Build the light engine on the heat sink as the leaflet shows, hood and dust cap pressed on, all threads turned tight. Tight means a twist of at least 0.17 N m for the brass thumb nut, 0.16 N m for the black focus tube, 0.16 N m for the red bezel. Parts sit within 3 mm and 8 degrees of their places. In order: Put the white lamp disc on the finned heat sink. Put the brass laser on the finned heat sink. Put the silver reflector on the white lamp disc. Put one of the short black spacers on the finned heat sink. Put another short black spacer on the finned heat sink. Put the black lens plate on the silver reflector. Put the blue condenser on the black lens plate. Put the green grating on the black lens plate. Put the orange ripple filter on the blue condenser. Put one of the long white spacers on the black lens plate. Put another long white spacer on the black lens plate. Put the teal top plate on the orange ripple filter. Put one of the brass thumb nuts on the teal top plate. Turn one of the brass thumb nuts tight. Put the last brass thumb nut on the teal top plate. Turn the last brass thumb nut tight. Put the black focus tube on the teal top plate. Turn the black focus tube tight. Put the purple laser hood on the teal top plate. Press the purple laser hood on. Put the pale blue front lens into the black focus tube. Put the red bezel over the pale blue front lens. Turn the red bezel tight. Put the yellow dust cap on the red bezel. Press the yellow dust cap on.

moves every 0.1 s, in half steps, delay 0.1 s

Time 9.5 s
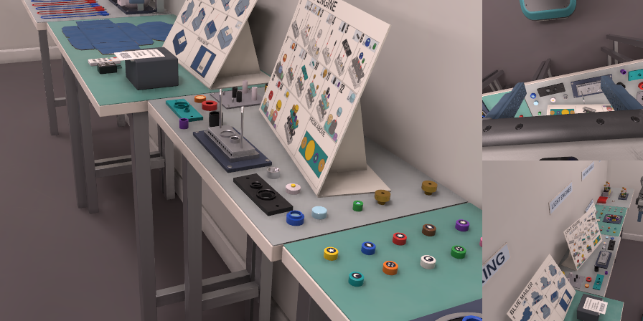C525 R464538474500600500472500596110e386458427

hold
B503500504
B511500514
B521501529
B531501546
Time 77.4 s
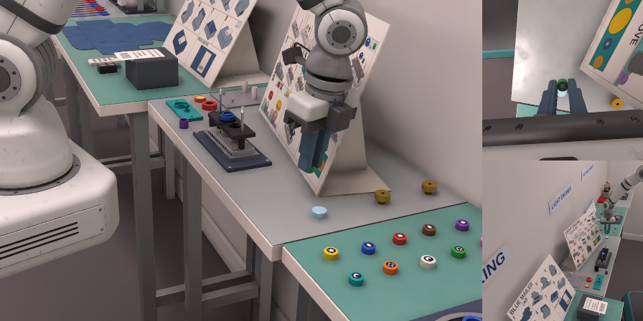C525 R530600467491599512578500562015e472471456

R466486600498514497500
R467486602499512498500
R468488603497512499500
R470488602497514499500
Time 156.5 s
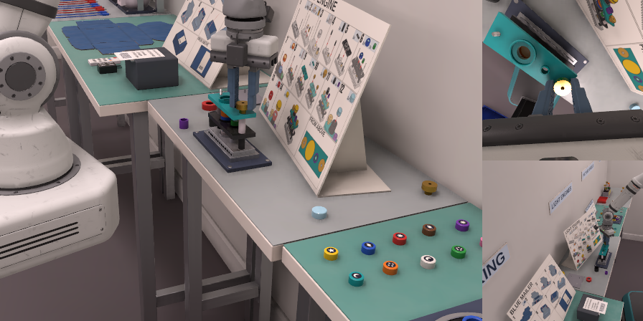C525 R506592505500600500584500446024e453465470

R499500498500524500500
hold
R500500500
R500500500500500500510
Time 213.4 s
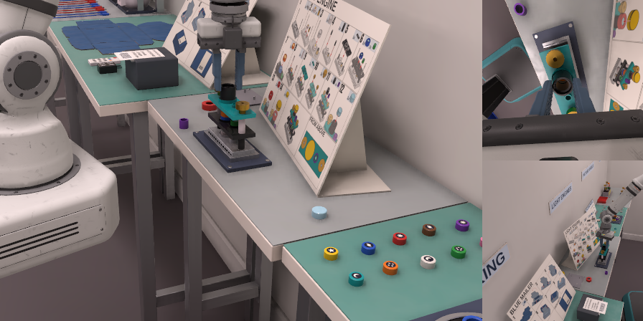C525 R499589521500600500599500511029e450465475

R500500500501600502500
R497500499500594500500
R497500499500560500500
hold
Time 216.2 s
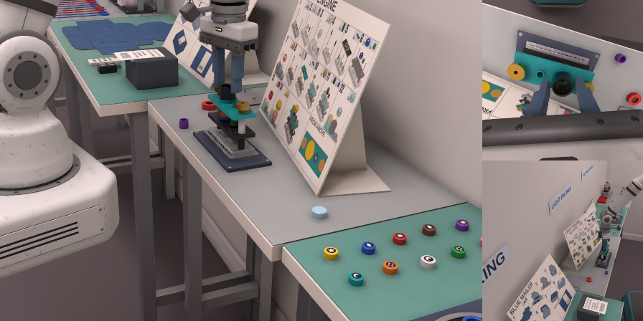C525 R499589521500600500417500556037e450465475

R500500500500390500500
R500500500499390498500
R500498500499388498500
R500498500500388500500
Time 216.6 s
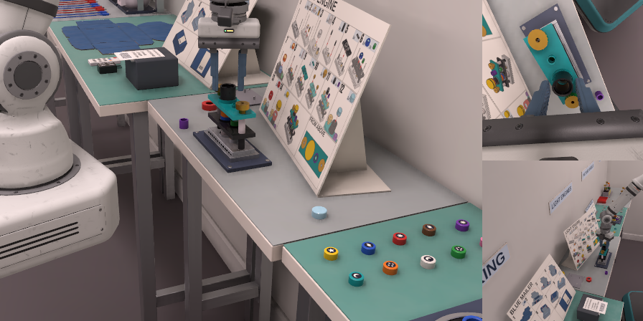C525 R499589521500600499403500476037e450465475

R500500500500388500500
R500500500500388500500
R500500500499390498500
R500500500499390498500
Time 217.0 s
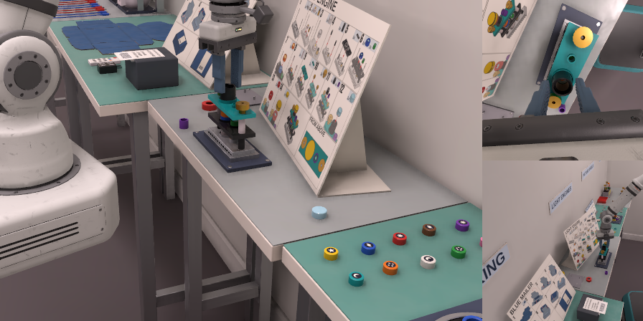C525 R499589521500600500453500412037e450465475

R500500500500388500500
R500500500500388500500
R500500500500396500500
R500498500500436500500
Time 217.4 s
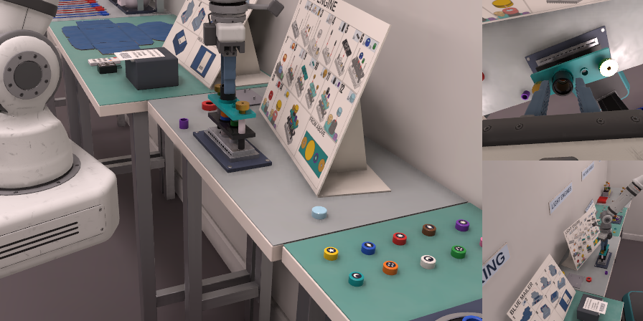C525 R499589521501600500534500406037e450465475

R500498500500478500500
R500500500500496500500
R500500500500500500488
hold
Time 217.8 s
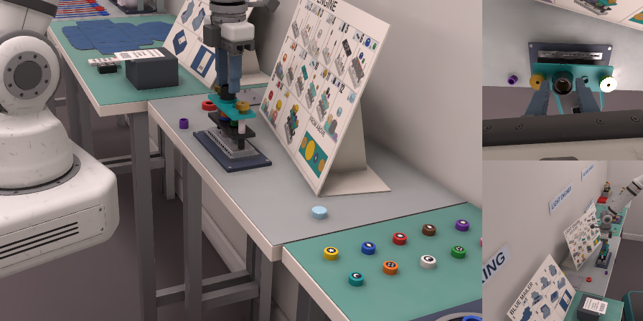C525 R499589521500600500551500414037e450465475

hold
hold
R500500500500500500493
hold
R500500500500508500500
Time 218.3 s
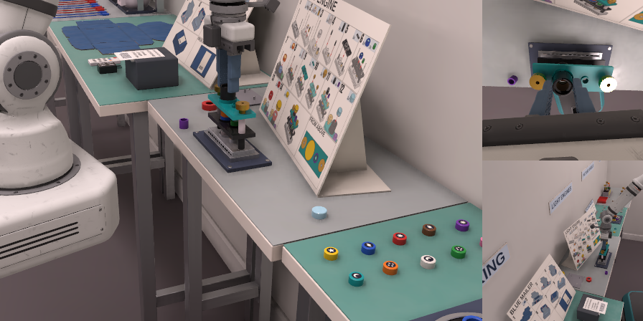C525 R499589521500600500551500414029e450465475

R500500500500546500500
R500500500500588500500
R500502500500608500500
R500502500500610500500
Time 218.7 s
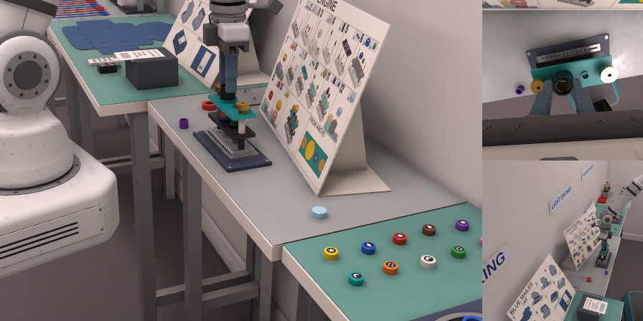C525 R499589521501600500509500400029e450465475

R500502500500610500500
R500502500500612500500
R500502500501612502500
R500502500501612502500
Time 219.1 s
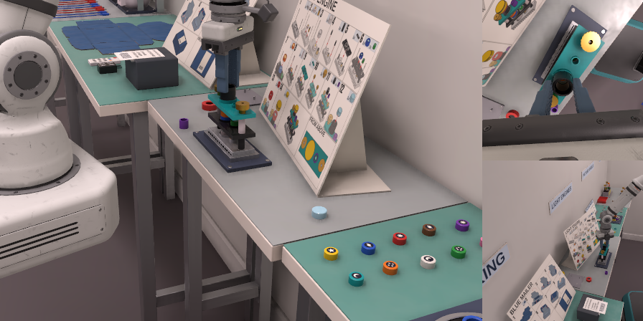C525 R499589521501600499432500426029e450465476

R500502500500612500500
R500502500500610500500
R500502500500610500500
R500502500500612500500
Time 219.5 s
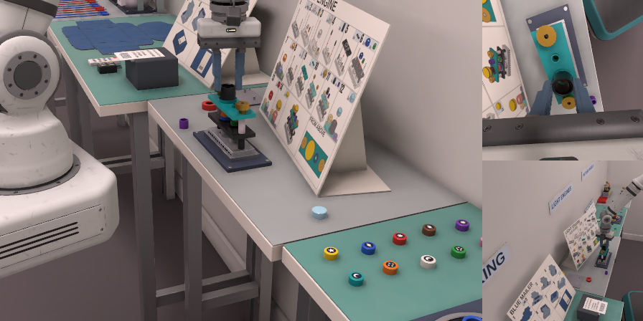C525 R499589521500600499400500500029e450465476

R500502500500612500500
R500502500500612500500
R500502500500612500500
R500502500502606499500
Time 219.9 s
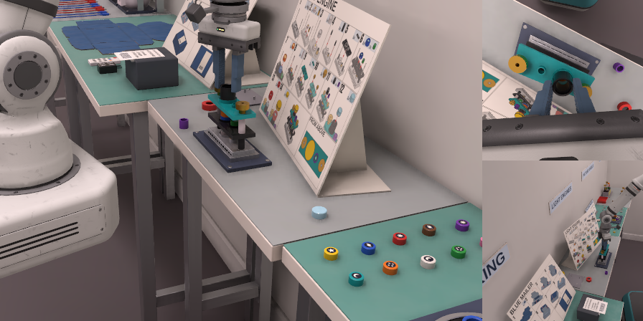C525 R499589521499600499433500575029e450465476

R500502500502580499500
R500502500500552500500
R500502500501540502500
R500502500501538502500
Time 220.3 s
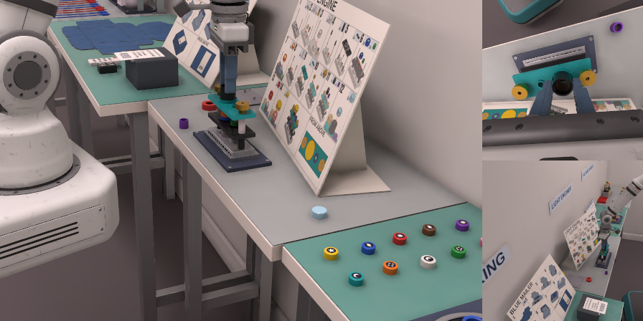C525 R499589521500600500481500598029e450465475

R500502500500536500500
R500502500500542500500
R500502500500568500500
R500502500500594500500
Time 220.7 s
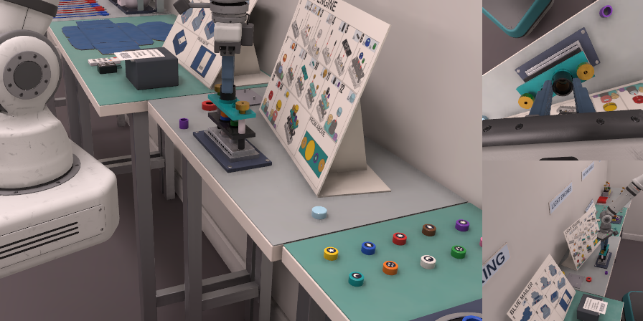C525 R499589521499600500514500599029e450465475

R500502500500608500500
R500502500500612500500
R500502500502612499500
R500502500502610499500
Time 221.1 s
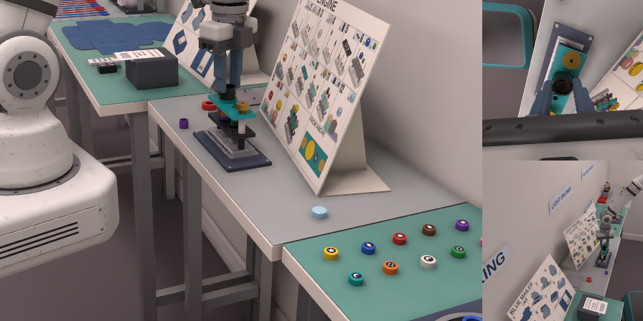C525 R499589521500600500581500559029e450465475

R500502500500612500500
R500502500500612500500
R500502500502612499500
R500502500502604499500
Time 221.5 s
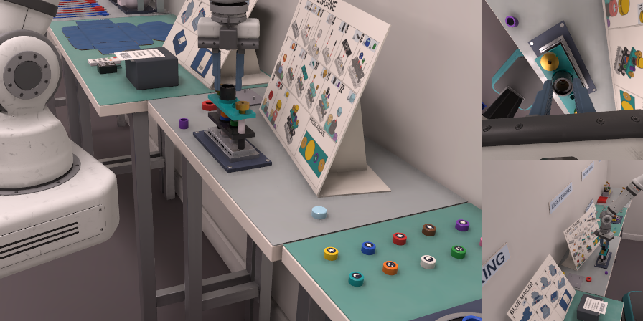C525 R499589521500600500598500480029e450465475

R500502500500564500500
R500500500500522500500
R500500500500504500500
hold
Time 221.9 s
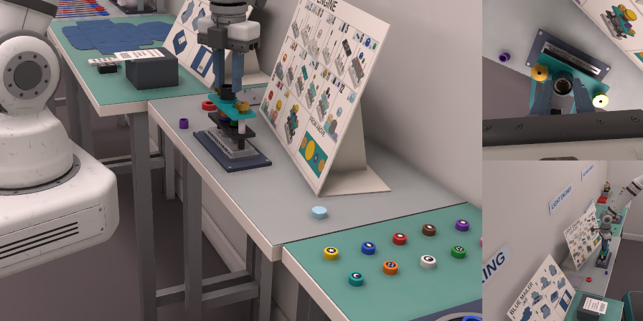C525 R499589521500600500583500444029e450465475

hold
R500500500500500500510
R500500500500500500508
hold
hold
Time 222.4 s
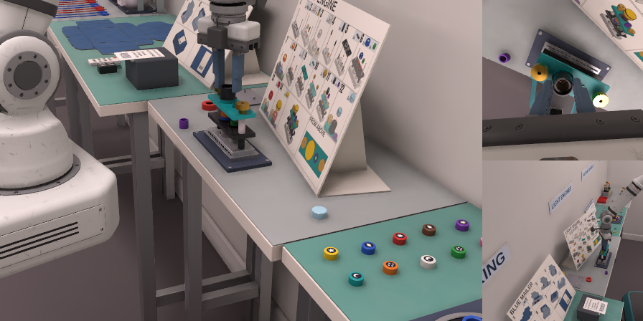C525 R499589521500600500582500443037e450465475

R500500500500492500500
R500500500500454500500
R500500500500412500500
R499500498500392500500
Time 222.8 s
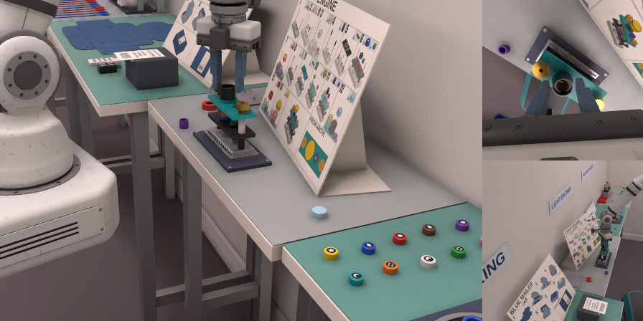C525 R499589521500600500597500474037e450465475

R499500498500390500500
R500500500500388500500
R500500500500388500500
R500500500500388500500
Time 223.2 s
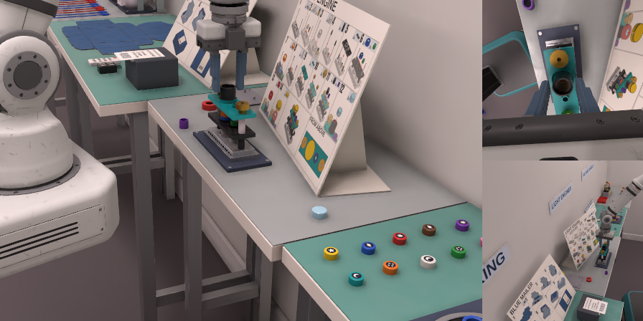C525 R499590521500600501584500554037e450465475

R500500500500390500500
R500500500499390498500
R500498500499388498500
R500498500500388500500
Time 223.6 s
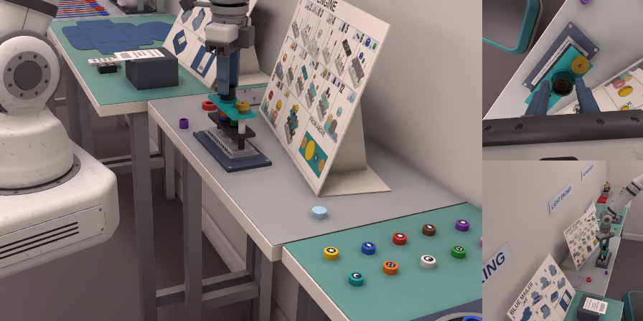C525 R499589521500600500516500599037e450465475

R500500500500388500500
R500500500500388500500
R499500498500390500500
R500500500499390498500
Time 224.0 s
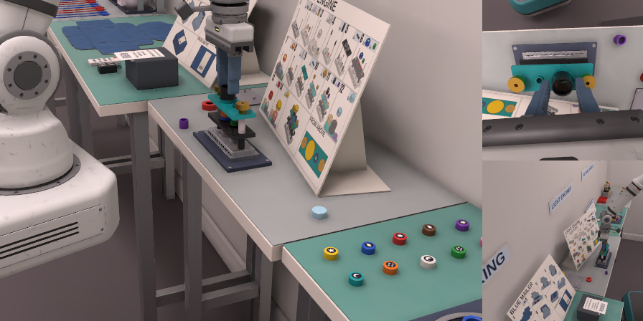C525 R499589521499600500438499578037e450465475

R500500500499388498500
R500500500498388501500
R500500500498390501500
R500498500500390500500
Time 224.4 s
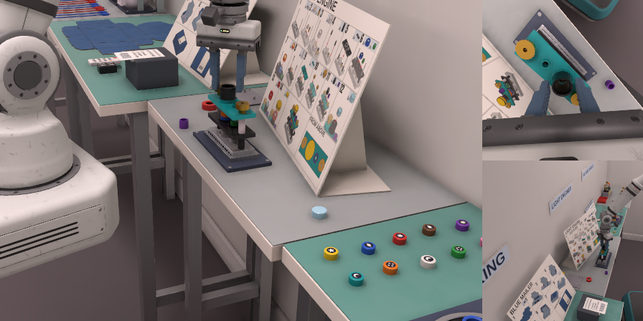C525 R499590521499600499400499506037e450466476

R500498500502388499500
R500500500500388500500
R500500500499388498500
R500500500499388498500
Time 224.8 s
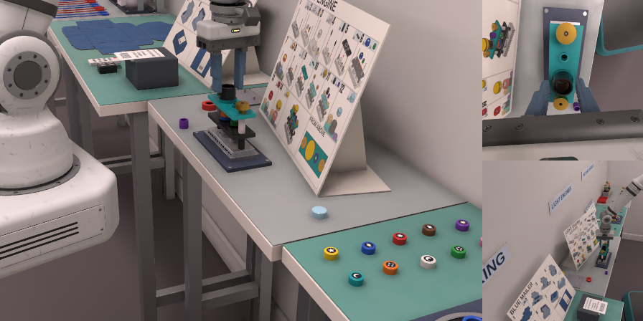C525 R499590521500600499429500430037e450465476

R499498498500390500500
R500500500500390500500
R500500500500388500500
R500500500500388500500
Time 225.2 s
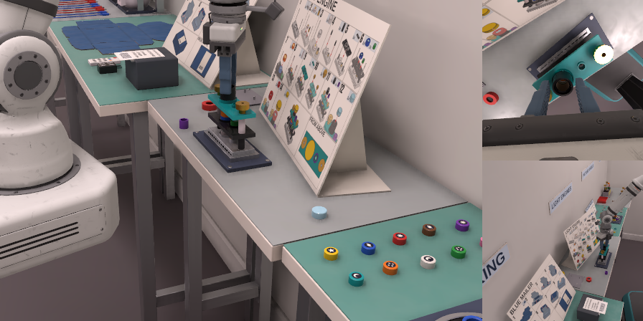C525 R499589521501600500504500400037e450465475

R500500500500396500500
R500500500500436500500
R500500500500478500500
R500500500500496500500
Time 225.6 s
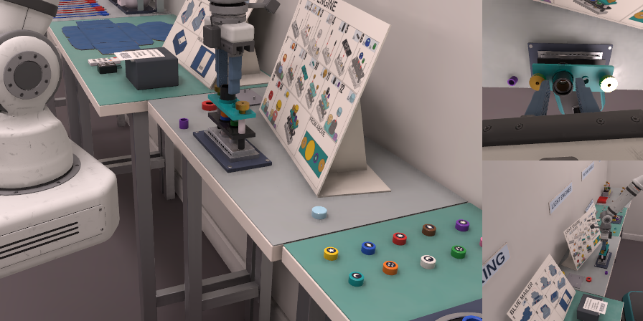C525 R499589521500600500551500414037e450465475

R500500500500500500488
hold
hold
hold
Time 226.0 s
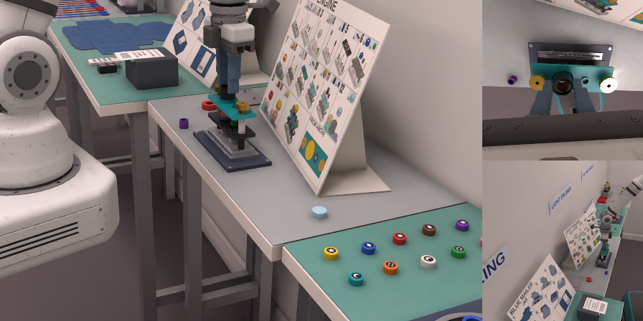C525 R499590521500600500551500414029e450465475

R500498500500508500500
R500498500500546500494
R500500500500588500500
R499500498500608500500
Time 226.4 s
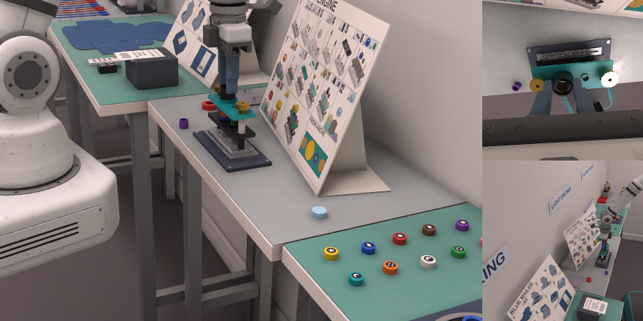C525 R499590521500600500520500402029e450465476

R499500498500610500500
R499500498500610500500
R500500500500612500500
R500500500500612500500
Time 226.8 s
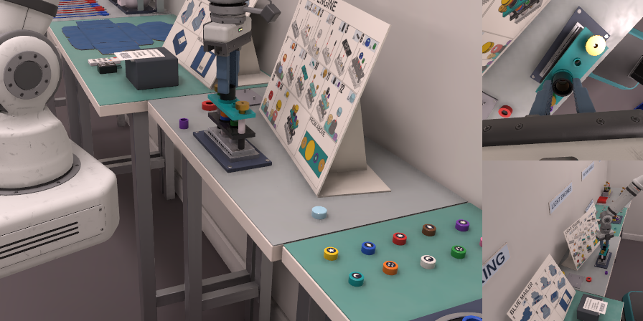C525 R499590521501600499441500419029e450465476

R500500500500612500500
R500500500500612500500
R500500500502610499500
R500500500502610499500
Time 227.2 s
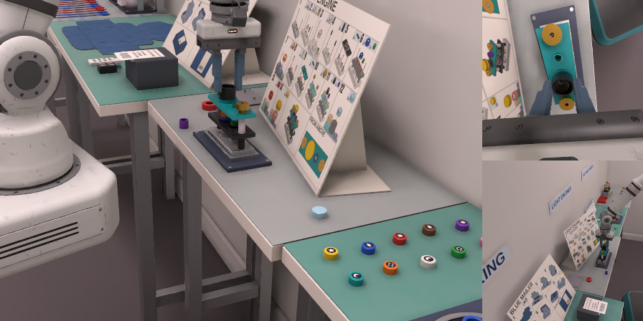C525 R499590521500600499401500490029e450465476

R500500500500612500500
R500500500500612500500
R500500500502612499500
R500500500502612499500
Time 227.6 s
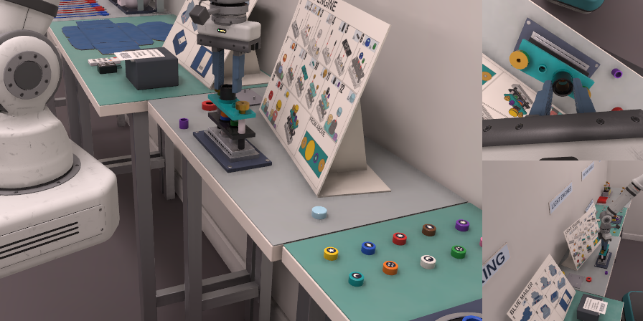C525 R499590521500600499426500567029e450465476

R500500500500612500500
R500500500501610502500
R500500500501610502500
R500500500500612500500
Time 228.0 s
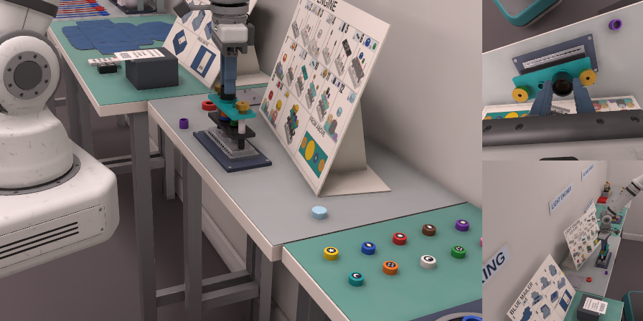C525 R499590521499600500499500600029e450466476

R500500500500612500500
R500500500502612499500
R500500500502612499500
R500500500500610500500
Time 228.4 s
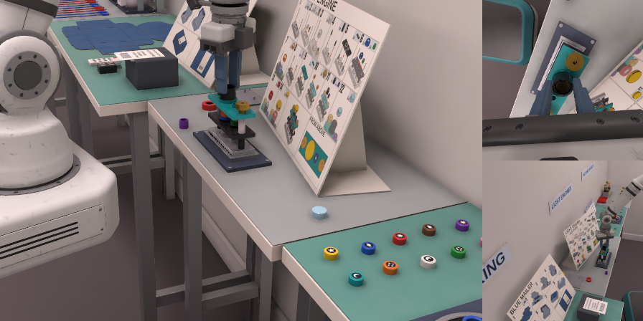C525 R499590521500600500574500567029e450465476

R500500500500610500500
R500500500502612499500
R500500500502612499500
R500500500500612500500
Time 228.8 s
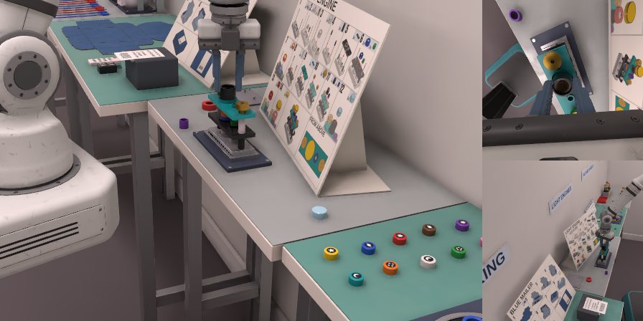C525 R499590521500600501600500490029e450465476

R500500500500604500500
R499500498500564500500
R499500498500524500500
hold
